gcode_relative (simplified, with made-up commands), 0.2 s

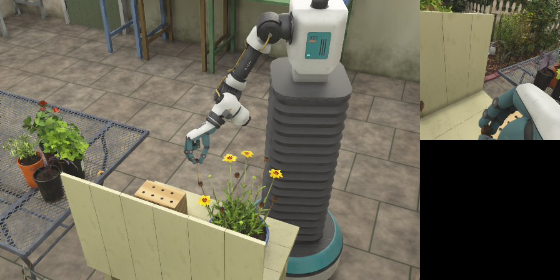R 438 -438 320, 49 -1 -87, 20 -97 12, 6, tips 15 35 124, 25 56 125, 6 56 125, -10 42 56, -22 42 51. Base. Camera 1596 -292 1269, -80 -7 -59, -7 100 -2

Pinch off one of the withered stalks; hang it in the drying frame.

G91 G1 X0.2 Y-36.5 Z-26.4 A-1.3 B4.0 C-0.3 S0.0
